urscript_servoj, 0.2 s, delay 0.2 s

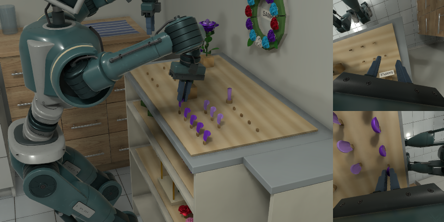R joints 121 31 -123 106 -57 74 153, 393 -127 68, -19 1 -98, -98 5 19, 9. L joints 100 60 -75 98 99 -112 -173, 445 324 179, 1 -1 -100, 54 84 0, 41. Torso joints 312. Base. Camera -158 -1390 713, 32 83 -45, 93 -37 -2
servoj([2.1171, 0.5414, -2.1381, 1.8573, -0.9935, 1.2968, 2.6761]) # right
rq_move(233) # right
servoj([1.7417, 1.0457, -1.3140, 1.7036, 1.7193, -1.9490, -3.0138]) # left
rq_move(160) # left
set_torso([0.312])
set_base([0.000, 0.000, 0.0000])

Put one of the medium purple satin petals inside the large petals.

servoj([2.1975, 0.5353, -2.0499, 1.8006, -0.9110, 1.4544, 2.5549]) # right
rq_move(239) # right
